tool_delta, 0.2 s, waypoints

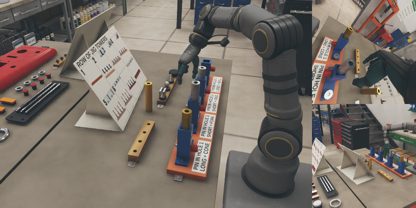R 104 436 835, 0 100 -1, -78 -1 -63, 36, tips 12 6 104, 14 72 105, 6 37 60. Base. Camera 1521, 0 54 84, 100 0 0

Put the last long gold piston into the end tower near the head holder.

R438515516501499518501t500499500i499500500m500499503 B500500500
